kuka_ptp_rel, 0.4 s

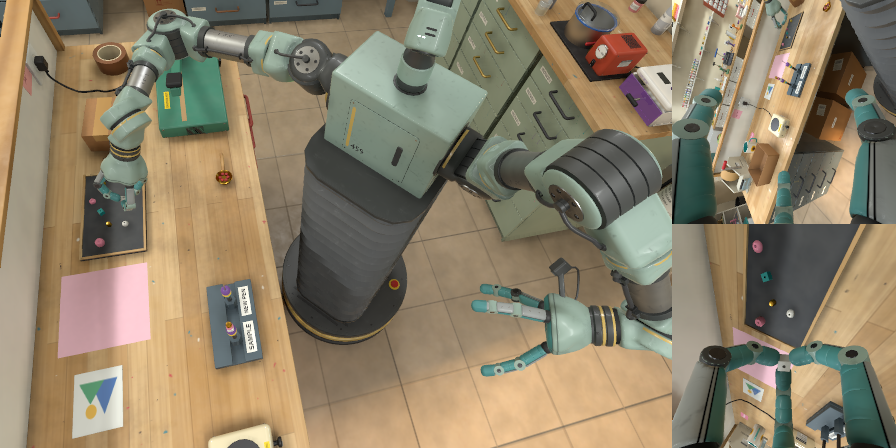R joints 54 77 -55 113 -138 88 64, 480 -451 121, 39 -4 -92, -52 82 -26, 12, tips 0 -14 132, 13 8 132, -12 6 132. L joints 148 12 111 117 7 132 29, 329 351 383, 38 -79 -49, -89 -18 -41, 142, tips 0 82 147, 71 -41 147, -71 -41 147. Torso joints 436. Base. Camera 660 190 1037, -44 -19 -88, -57 81 11

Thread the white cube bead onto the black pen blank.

R: PTP_REL {A1 8.39, A2 -13.36, A3 -1.38, A4 1.72, A5 -4.70, A6 12.62, A7 7.21}
R: GRIP(0.0)
L: PTP_REL {A1 0.16, A2 0.05, A3 -0.11, A4 0.13, A5 -0.12, A6 -0.09, A7 -0.08}
